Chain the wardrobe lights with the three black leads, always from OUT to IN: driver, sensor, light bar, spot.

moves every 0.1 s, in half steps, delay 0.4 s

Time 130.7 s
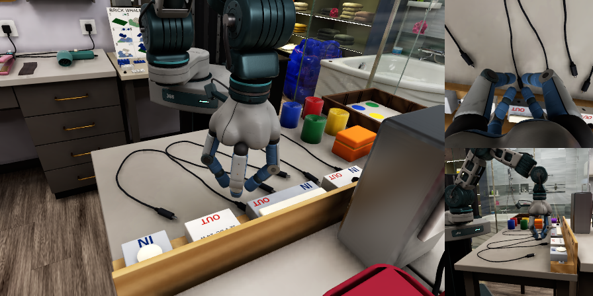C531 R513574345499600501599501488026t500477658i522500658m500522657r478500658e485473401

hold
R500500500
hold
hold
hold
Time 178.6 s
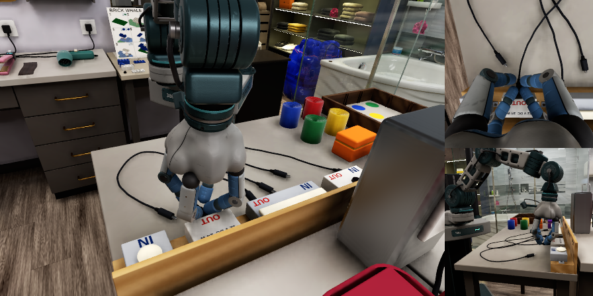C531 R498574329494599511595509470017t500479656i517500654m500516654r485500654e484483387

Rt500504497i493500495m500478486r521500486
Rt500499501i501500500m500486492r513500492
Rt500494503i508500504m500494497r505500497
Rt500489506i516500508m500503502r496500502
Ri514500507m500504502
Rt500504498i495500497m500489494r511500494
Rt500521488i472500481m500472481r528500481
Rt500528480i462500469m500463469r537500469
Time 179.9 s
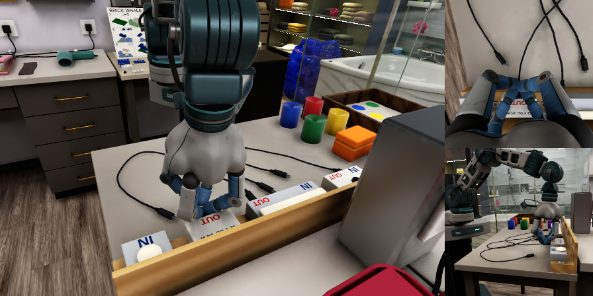C531 R498574329494599511595509470006t500489650i504500646m500514654r486500654e484483387

R509500484t500491504i512500506m500498499r502500499
R508502482t500489506i516500508m500504502r496500502
R508502482t500495503i510500505m500501500r499500500
Rt500512494i486500492m500483489r518500489
Rt500526483i466500475m500468475r532500475
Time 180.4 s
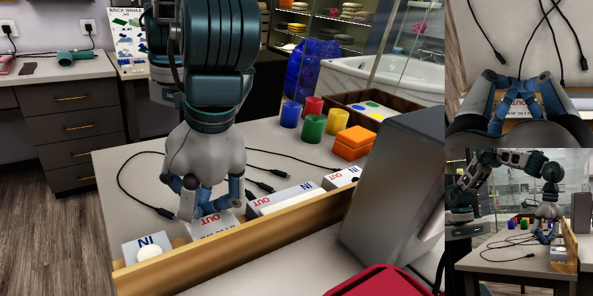C531 R498574329494599512595510470009t500487651i506500647m500514654r486500654e485484386

Rt500526483i465500472m500464470r536500470
Rt500515490i478500482m500466472r535500472
Rt500509494i487500490m500472479r528500479
R510502483t500504498i494500496m500479486r521500486
Rt500498501i501500501m500486492r514500492
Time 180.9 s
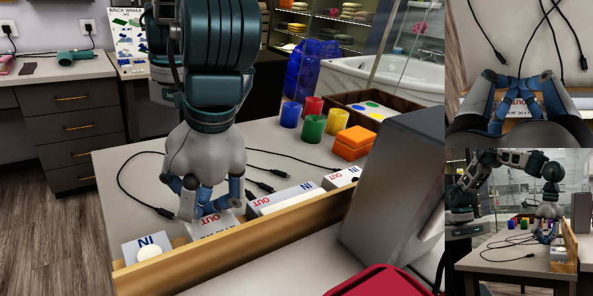C531 R498574329494599512595510470006t500489651i506500647m500514654r486500654e485485386

Rt500493504i509500505m500495497r505500497
Rt500488506i517500508m500504502r496500502
Rt500491504i513500506m500502501r498500501
Rt500508496i490500494m500484491r516500491
Rt500524485i468500477m500469477r531500477
Rt500527482i464500471m500464470r536500470
Rt500517489i477500481
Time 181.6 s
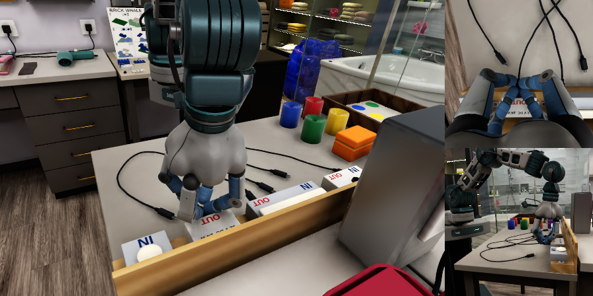C531 R498574329494599512595510470016t500479655i515500652m500514654r486500654e485485386

Rt500510494i486500490m500470478r530500478
Rt500505498i494500496m500477485r523500485
Rt500499501i501500501m500485491r515500491
Rt500494503i508500504m500493496r507500496
Rt500489506i516500508m500502501r498500501
Rt500489505i516500508m500504502r496500502
Rt500501499i500500501m500493496r507500496
Rt500518489i476500485m500476484r524500484
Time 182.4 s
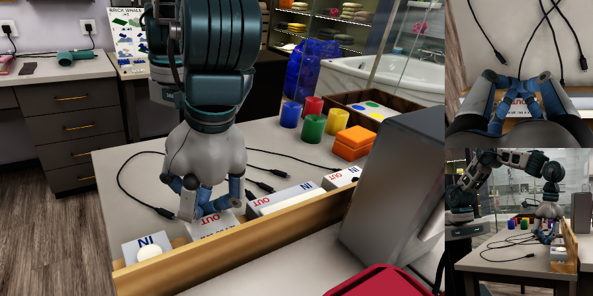C531 R498574329494599512595510470008t500487652i505500647m500514654r486500654e485485386

Rt500529480i461500469m500464469r537500469
Rt500522485i470500475
Rt500513492i482500486m500467474r533500474
Rt500508496i490500493m500474481r526500481
Rt500502500i497500498m500481488r519500488
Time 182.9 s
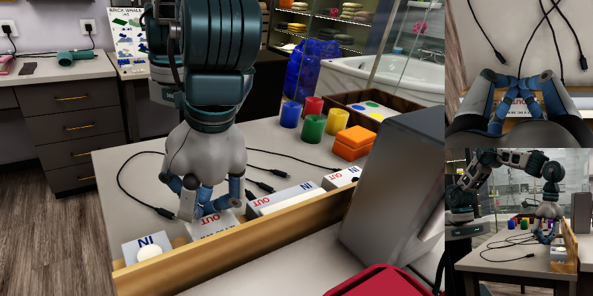C531 R498574329494599512595510470011t500484653i511500650m500514654r486500654e485485386

Rt500497502i504500502m500489493r511500493
Rt500492505i512500506m500498499r503500499
Rt500489506i517500508m500504502r496500502
Rt500497502i507500504m500497498r504500498
Rt500514492i483500489m500479486r521500486
Rt500527482i464500473m500466472r535500472
Rt500524483i467500473m500464469r536500469
Rt500514490i479500483m500466472r534500472
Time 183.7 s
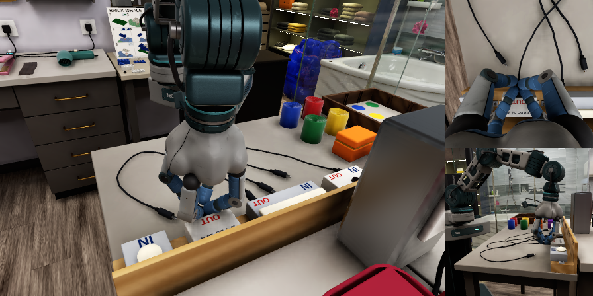C531 R498574329494599512595510470014t500481655i513500651m500514654r486500654e485485386

Rt500509495i488500491m500472480r528500480
Rt500503498i495500496m500480486r521500486
Rt500498501i502500501m500487492r513500492
Rt500492504i510500505m500496497r504500497
Rt500488506i517500508m500504501r496500501
Rr496500502
Rt500507497i493500496m500488493r513500493
Rt500523487i470500480m500472480r528500480
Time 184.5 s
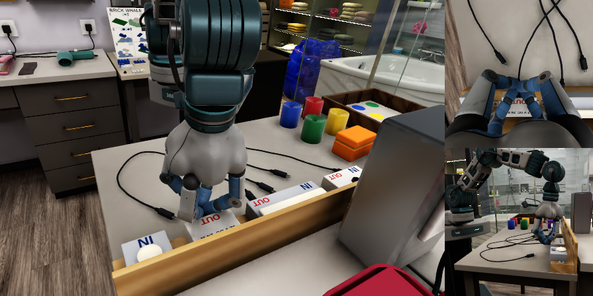C531 R498574329494599512595510470008t500487651i505500647m500514654r486500654e485485386

Rt500529481i462500470m500464470r536500470
Rt500518487i474500479
Rt500511493i484500488m500469477r531500477
R509504484t500506497i492500495m500476484r524500484
R507502488t500501500i499500499m500483490r517500490
